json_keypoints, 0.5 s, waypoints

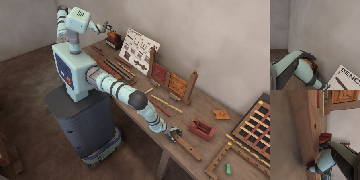R 298 -694 23, 0 -67 -75, 100 0 0, 31, tips 14 18 104, 20 61 105, 5 61 105. L 562 338 301, 84 -23 -50, -26 -96 0, 70, tips 13 2 104, 20 -80 105, 6 -80 105. Base. Camera -235 -897 1001, 45 53 -72, 76 -66 0
{"right": {"points": [298.6, -613.6, 112.6, 273.1, -693.6, 23.2, 323.6, -693.6, 23.1], "thumb": [13.6, 17.6, 104.5], "index": [20.3, 60.8, 105.0], "middle": [5.0, 60.7, 105.0]}, "left": {"points": [461.4, 364.8, 361.4, 549.8, 294.3, 301.3, 573.4, 380.7, 301.3], "thumb": [12.8, 1.8, 104.3], "index": [20.0, -80.4, 105.5], "middle": [5.6, -80.2, 105.3]}, "base": [0.0, 0.0, 0.000]}

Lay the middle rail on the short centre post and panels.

{"right": {"points": [298.4, -612.6, 160.2, 280.5, -692.8, 71.0, 316.0, -692.8, 70.9], "thumb": [15.0, 40.3, 98.2], "index": [19.0, 48.8, 102.1], "middle": [4.4, 48.9, 101.2]}, "left": {"points": [461.0, 365.4, 361.3, 549.5, 294.7, 301.5, 573.1, 381.2, 301.3], "thumb": [12.9, 1.5, 104.3], "index": [20.0, -80.4, 105.4], "middle": [5.6, -80.8, 105.3]}, "base": [0.1, -0.1, 0.000]}
